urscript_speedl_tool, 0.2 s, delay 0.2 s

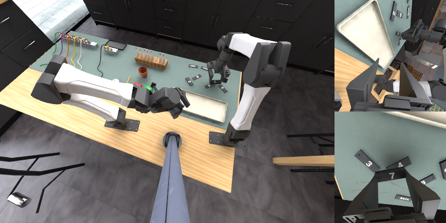R 316 582 479, 0 100 0, -100 0 -5, 69. L 65 481 305, 72 58 39, 51 -82 27, 56. Camera 622, 0 91 41, 100 0 0

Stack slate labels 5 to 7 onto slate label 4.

speedl(in_tool([-0.016, 0.029, 0.007, 0.00, -0.02, -0.38]), a=5) # right
rq_move(53) # right
speedl(in_tool([0.000, 0.000, 0.000, 0.00, 0.00, 0.00]), a=5) # left
rq_move(65) # left
